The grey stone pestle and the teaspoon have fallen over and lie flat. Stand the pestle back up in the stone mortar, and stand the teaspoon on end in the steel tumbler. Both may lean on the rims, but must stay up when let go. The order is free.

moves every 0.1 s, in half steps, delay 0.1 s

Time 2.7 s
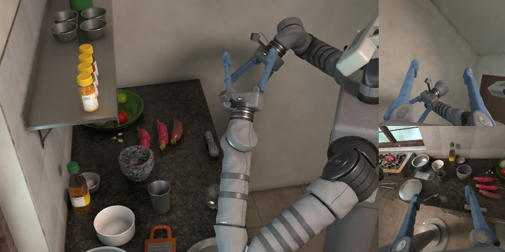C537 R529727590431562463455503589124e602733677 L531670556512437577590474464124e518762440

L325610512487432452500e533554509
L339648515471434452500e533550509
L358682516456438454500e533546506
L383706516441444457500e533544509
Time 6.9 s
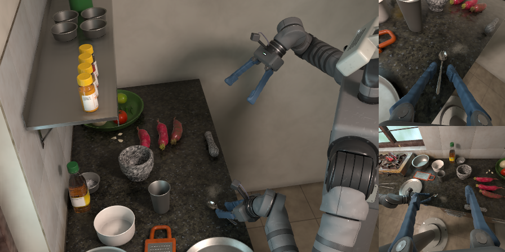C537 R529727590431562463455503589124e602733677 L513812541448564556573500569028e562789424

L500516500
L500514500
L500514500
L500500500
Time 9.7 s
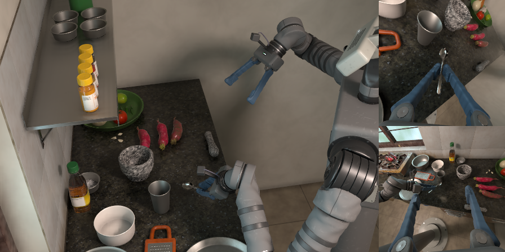C537 R529727590431562464455503589124e602733677 L495794550453570553538461584005e547794447

L492452493522454458500
L493456492522454458500
L495458491522454458500e465486536
L498462488523452459500e465482527
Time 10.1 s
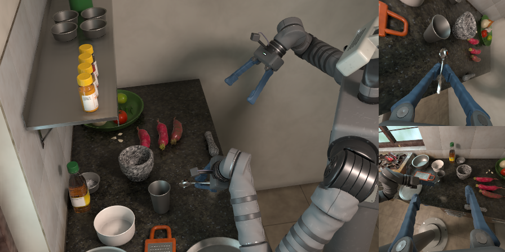C537 R529727590431562463455503589124e602733677 L494786549457574551503444583005e541794455

L502464487520452459500e461476517
L502468487520450459500e457468506
L502470487519450460500e454462496
L494474490519450460500e454458492
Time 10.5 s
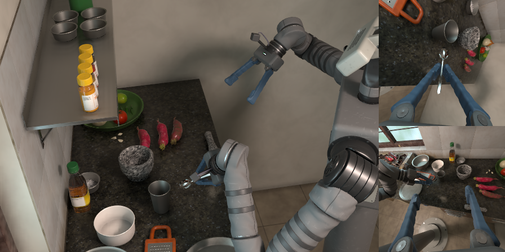C537 R529727590431562463455503589124e602733677 L494780547461578549466438571005e535790459

L485476494519450460500e455456493
L472480500519450460500e456456500
L464482505517448461500e457458506
L457482508516448463500
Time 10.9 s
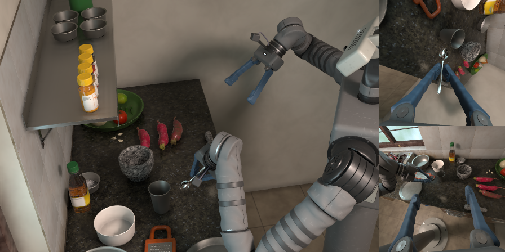C537 R529727590431562463455503589124e602733677 L491776546466582547433444549005e527783458

L453484510516448463500
L451484511516448463500
L449484511516446463500e465462515
L449484511514446464500e467462519
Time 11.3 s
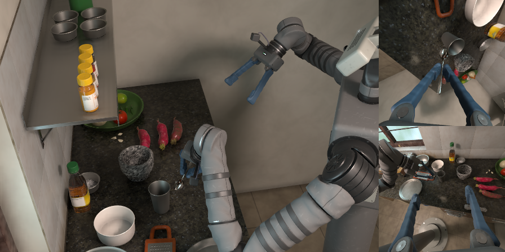C537 R529727590431562464455503589124e602733677 L483773548470585544411458520005e520776459

L445486513513446465500e469462522
L443488514513446465500e470462524
L439490514511446466500e472462527
L435492516510446469500e474464531
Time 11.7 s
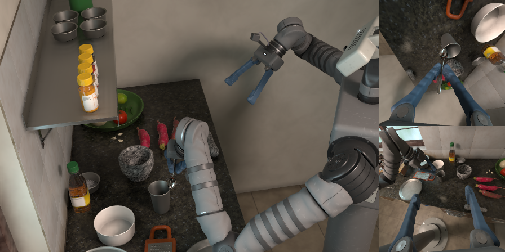C537 R529727590431562464455503589124e602733677 L473771550475588541403479487005e514769463

L431496516508448470500e476468534
L434500514507456475500e482474533
L447504512505466481500e487482530
L467504507504480491500
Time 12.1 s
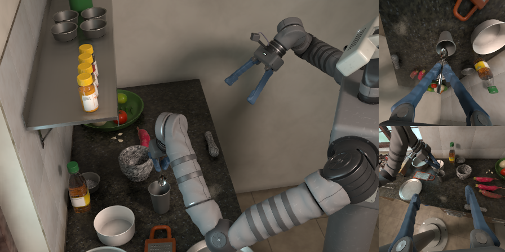C537 R529727590431562464455503589124e602733677 L462771552479590539409497459005e510762469

L484502504502490496500
hold
hold
hold
L501512497
